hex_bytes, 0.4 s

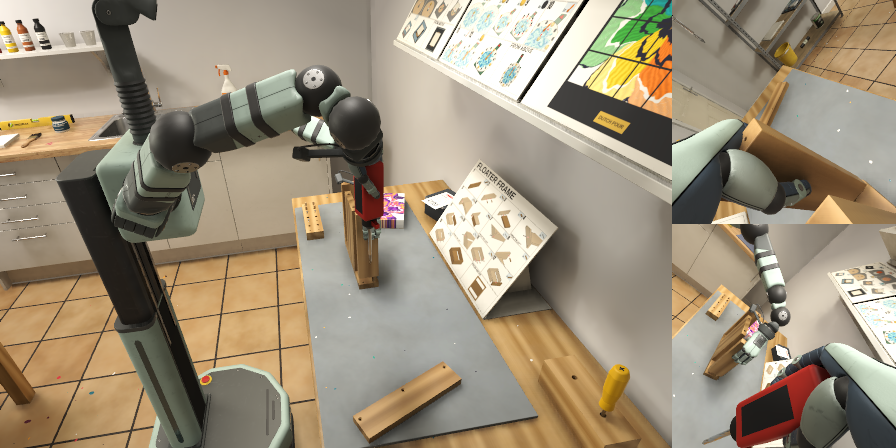R 23 343 673, 1 99 15, 22 -14 97, 25, tips -17 18 96, 18 51 103, 6 61 105, -13 61 102. L 43 622 946, -5 100 1, -4 -1 100, 13, tips 14 -23 105, 17 -50 105, 4 -49 105, -11 -48 101. Base. Camera 816, -3 53 85, 100 7 0

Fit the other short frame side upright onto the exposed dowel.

800800800800800800DF78008008008008008008008008008008008007FF80C849800800800FFF800800800800800800800800800800800800800800800
